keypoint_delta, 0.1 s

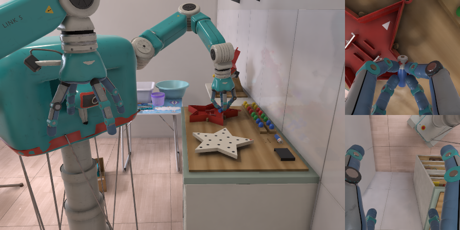R -161 189 488, 0 100 0, 69 0 72, 126, tips 0 -73 123, 72 0 123, 0 72 123, -72 0 123. L 195 360 1031, 9 99 10, 100 -9 -3, 15, tips 0 13 122, 15 0 122, 0 -15 122, -15 0 122. Base. Camera 436, -1 36 93, 100 2 0

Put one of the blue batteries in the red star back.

R500500500 L490501515475499520507497503t500493496i487500493m500513493r513500493 B500500500
